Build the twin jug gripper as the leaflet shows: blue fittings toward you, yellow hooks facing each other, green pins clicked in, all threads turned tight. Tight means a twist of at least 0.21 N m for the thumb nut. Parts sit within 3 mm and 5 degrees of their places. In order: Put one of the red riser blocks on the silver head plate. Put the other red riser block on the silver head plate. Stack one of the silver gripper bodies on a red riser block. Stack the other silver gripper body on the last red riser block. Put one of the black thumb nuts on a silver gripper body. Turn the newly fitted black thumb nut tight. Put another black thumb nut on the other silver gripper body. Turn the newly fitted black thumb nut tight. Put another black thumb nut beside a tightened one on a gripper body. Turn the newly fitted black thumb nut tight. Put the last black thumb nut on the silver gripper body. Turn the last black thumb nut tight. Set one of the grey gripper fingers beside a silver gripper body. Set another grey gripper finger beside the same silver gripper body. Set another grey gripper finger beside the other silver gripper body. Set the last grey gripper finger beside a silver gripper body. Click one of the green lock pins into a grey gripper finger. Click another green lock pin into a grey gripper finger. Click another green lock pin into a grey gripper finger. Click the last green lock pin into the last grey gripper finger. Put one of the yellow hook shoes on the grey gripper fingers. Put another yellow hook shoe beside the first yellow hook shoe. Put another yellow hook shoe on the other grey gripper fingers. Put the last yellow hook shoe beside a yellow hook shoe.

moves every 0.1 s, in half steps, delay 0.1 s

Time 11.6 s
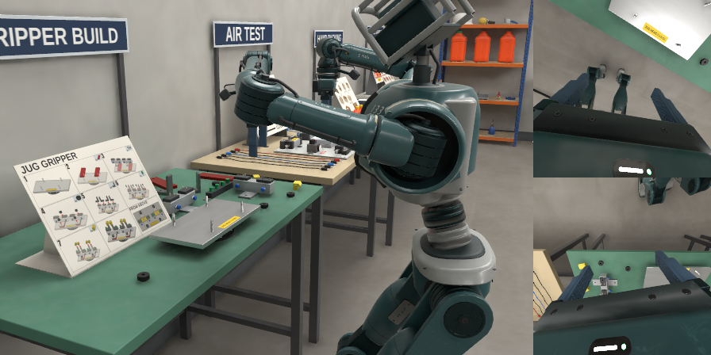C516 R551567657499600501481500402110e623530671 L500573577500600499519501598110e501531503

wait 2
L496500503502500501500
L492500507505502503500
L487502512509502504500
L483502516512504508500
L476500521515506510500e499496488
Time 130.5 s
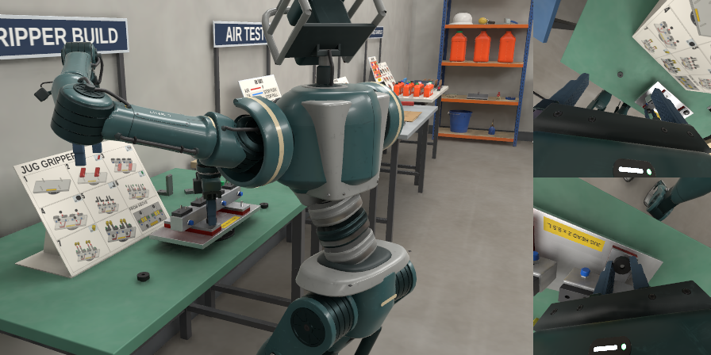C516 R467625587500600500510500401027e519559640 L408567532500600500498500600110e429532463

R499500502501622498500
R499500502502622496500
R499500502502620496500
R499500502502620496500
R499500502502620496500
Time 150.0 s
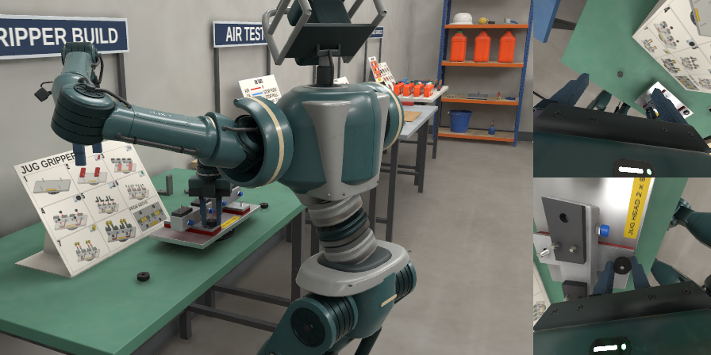C516 R467626587500600500600500497029e522574639 L408567532500600500498500600110e429532463

hold
R497500501500504500512
hold
hold
R502500501500500500500
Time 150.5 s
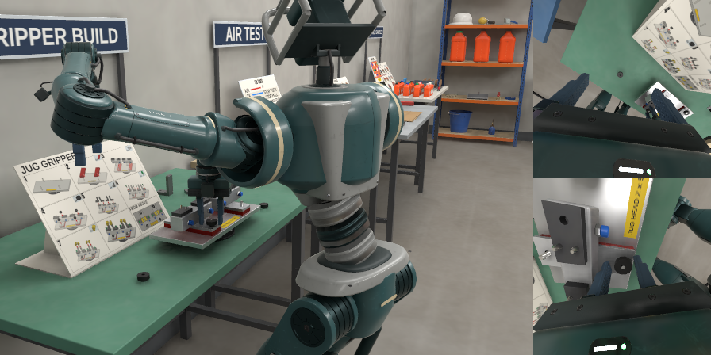C516 R466626587500600500600500495040e522574639 L408567532500600500498500600110e429532463

hold
hold
hold
R500484500
R499464502500500500508
R502438510500496500500
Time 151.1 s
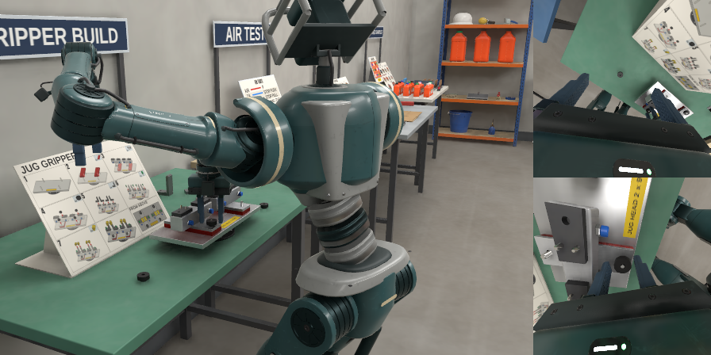C516 R467625587500600500600500495040e522574639 L408567532500600500498500600110e429532463

R509426522500490500500
R521438551500478500500
R533460577500468500500
R537476590500464500500
R537486590500462500500
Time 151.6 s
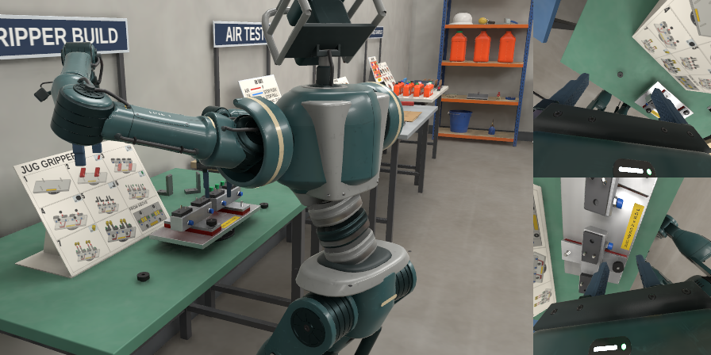C516 R472609600499600500599500513048e528566646 L408567532500600500498500600110e429532463

R537492590500462500500
R537496590500462500500
R537500590500462500500
R536502589500462500500
R536506589499462502500
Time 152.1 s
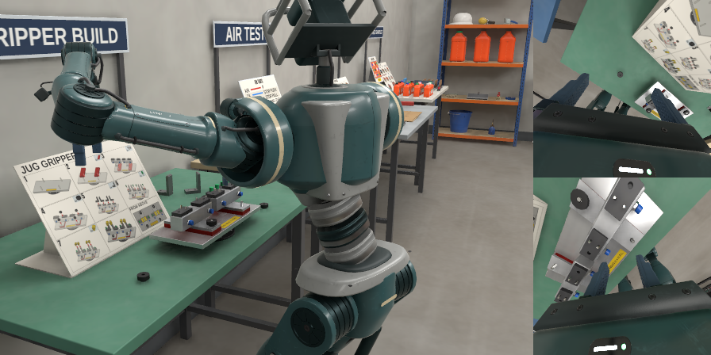C516 R482608624500600500589500546048e547563657 L408567532500600500498500600110e429532463

R536508589499462502500
R537512590502462501500
R537516590502462501500
R537522590500462500500
R536528589500462500500
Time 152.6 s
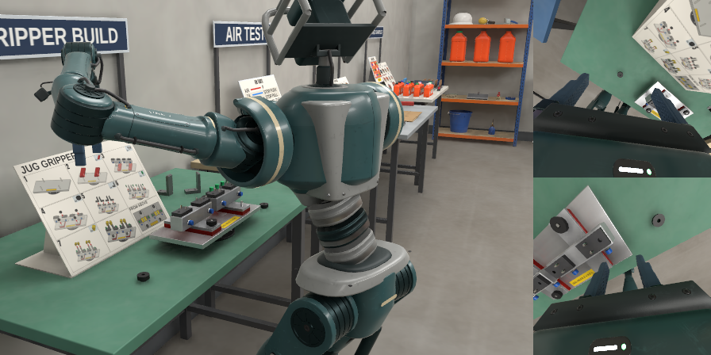C516 R492611648500600500568501574048e565563661 L408567532500600500498500600110e429532463

R534538589502462501500
R532548583501464503500
R525560562502474501500
R516566539502484501500
R507562517
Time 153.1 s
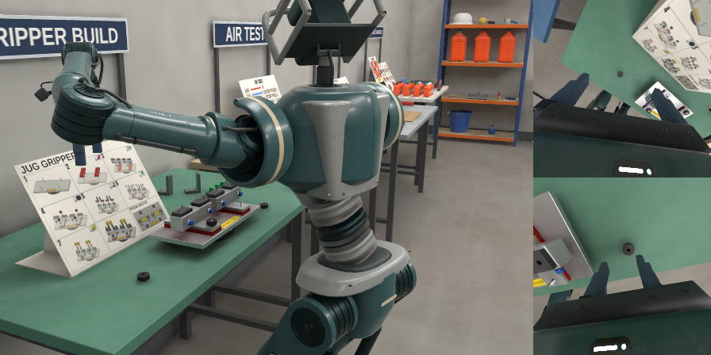C516 R500622667500600500544500590048e575565661 L408567532500600500498500600110e429532463

R502552505500498500500
R498536499
R498520499
R500508500
hold
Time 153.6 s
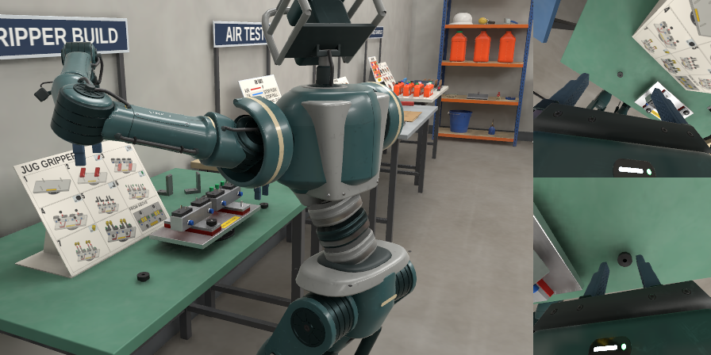C516 R501634670500600500541500591048e575570660 L408567532500600500498500600110e429532463

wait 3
R507508499
R512518499
R511526501
R506528501
R502528501
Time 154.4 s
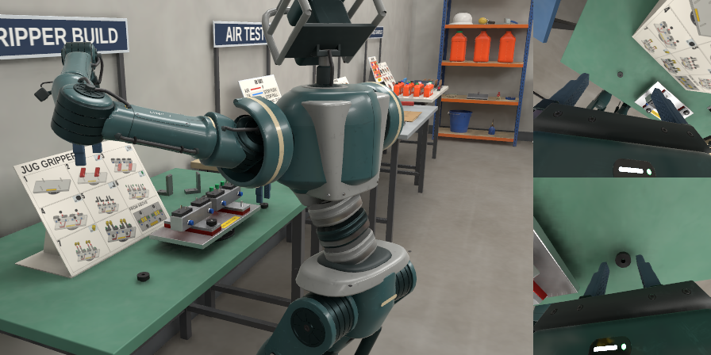C516 R502637670500600500541500591048e577571660 L408567532500600500498500600110e429532463

R500522500
R500514500
R500508500
hold
hold
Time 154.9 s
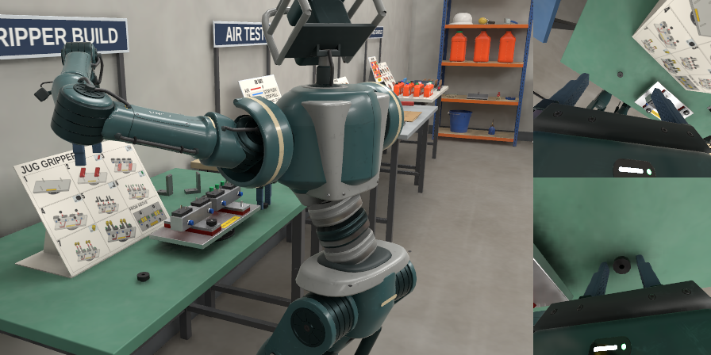C516 R503642670500600500541500591048e576573659 L408567532500600500498500600110e429532463

R500500500500500500460
R500500500500500500460
R500500500500500500460
R500500500500500500466
hold
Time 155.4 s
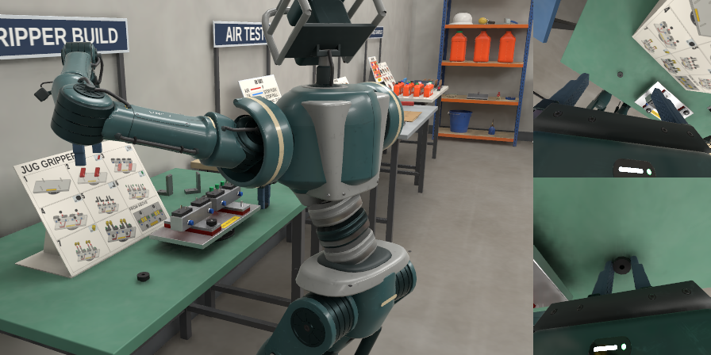C516 R503642670500600500541500591029e576573659 L408567532500600500498500600110e429532463

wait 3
R501484498500496500500
R502466492500488500500
R503456481500466500500
R504458469500446500500e509478504
R504464462500432500500e509476504
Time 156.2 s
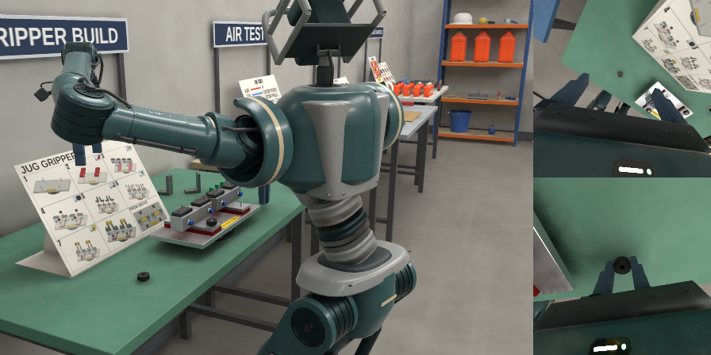C516 R503638669500600500535500594029e578571660 L408567532500600500498500600110e429532463

R503468459499428502500
R500474460499426502500
R497476461500426500500
R495480462500424500500
R493480461500424500500
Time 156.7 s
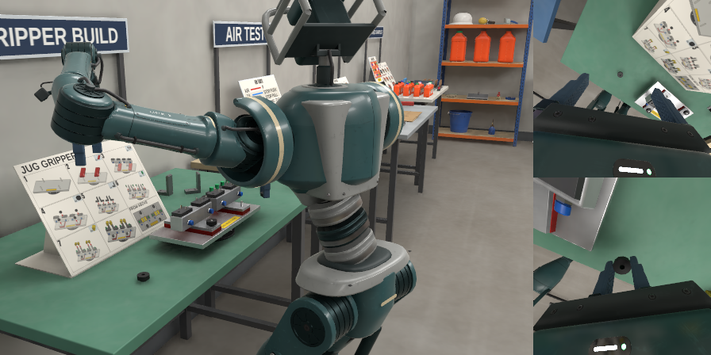C516 R503629658499600500472500596029e579566661 L408567532500600500498500600110e429532463

R492482462500426500500
R491484464499426502500
R488486465499426502500
R486486466500426500500
R484486465500426500500e472488502
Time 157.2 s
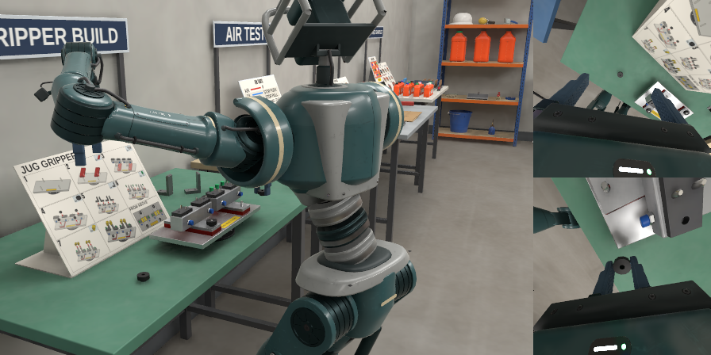C516 R501624648500600500417500556029e575565661 L408567532500600500498500600110e429532463

R484486465499426502500
R483486467499426502500
R480488468500426500500
R477490470500424500500
R477492470499424502500
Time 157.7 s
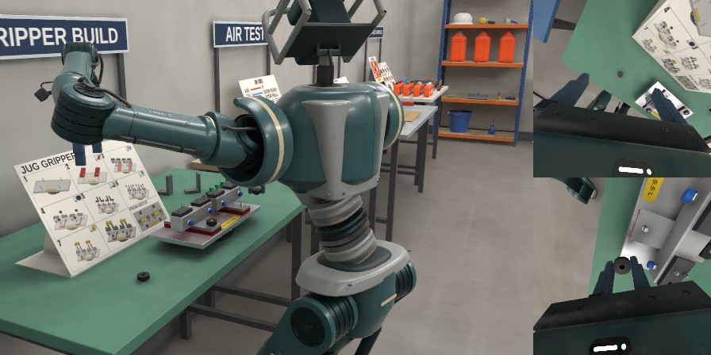C516 R496620638500600500401500483029e568563661 L408567532500600500498500600110e429532463

R475492470499426502500
R474494471499428502500
R474496476500434500500
R477498479500442500500
R479500483499454502500
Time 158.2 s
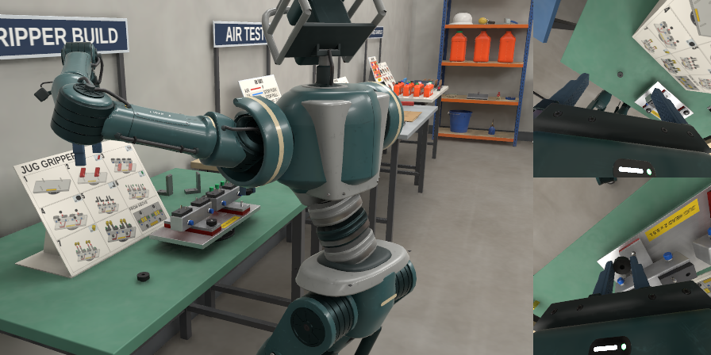C516 R490618632500600500429500430029e559562660 L408567532500600500498500600110e429532463

R484502487499464502500
R488504492500476500500
R491506496502486501500
hold
R500502500500498500500
